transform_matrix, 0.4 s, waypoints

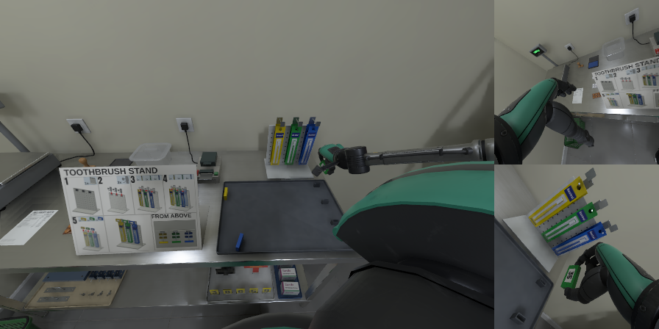R 357 -585 175, 15 -42 -90, 91 -29 29, 32, tips 15 12 124, 15 73 125, 6 44 63, -10 42 56, -22 42 51. L 459 292 485, 0 0 -100, -100 0 0, 96, tips 15 12 123, 21 -106 124, 4 -106 125, -13 -107 122, -28 -104 102. Base. Head -31 39. Camera 75 -45 602, 66 -41 -63, -52 -85 0
right matrix: 0.379 0.913 0.150 0.357 0.862 -0.289 -0.417 -0.585 -0.337 0.287 -0.897 0.175; gripper: 0.032; thumb: 0.015 0.012 0.124; index: 0.015 0.073 0.125; middle: 0.006 0.044 0.063; ring: -0.010 0.042 0.056; little: -0.022 0.042 0.051
left matrix: 0.002 -1.000 0.000 0.459 -1.000 -0.002 0.005 0.292 -0.005 0.000 -1.000 0.485; gripper: 0.096; thumb: 0.015 0.012 0.123; index: 0.021 -0.106 0.124; middle: 0.004 -0.106 0.125; ring: -0.013 -0.107 0.122; little: -0.028 -0.104 0.102
base: 0.000 0.000 0.000
head: -0.548 0.680

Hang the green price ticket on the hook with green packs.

right matrix: 0.040 0.936 0.351 0.383 0.903 0.117 -0.414 -0.610 -0.429 0.333 -0.840 0.237; gripper: 0.017; thumb: 0.016 0.030 0.122; index: 0.017 0.055 0.121; middle: 0.006 0.045 0.063; ring: -0.010 0.044 0.055
